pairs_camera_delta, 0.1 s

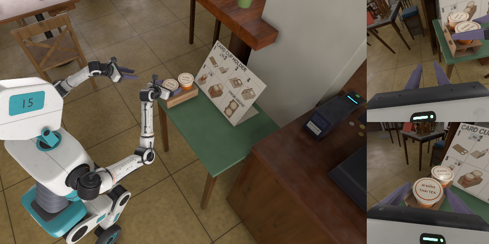R -74 -213 1433, 41 -32 85, 87 41 -27, 114. L -295 -284 1467, 62 -2 78, 51 77 -38, 40. Base. Camera 1952, 1 -56 -83

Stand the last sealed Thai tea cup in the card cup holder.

R: position x=-11 y=+2 z=-32 rotation rx=+0.1 ry=+0.0 rz=+0.0 | L: position x=+0 y=+0 z=+0 | base forward=+0 left=+0 turn_left=+0.0
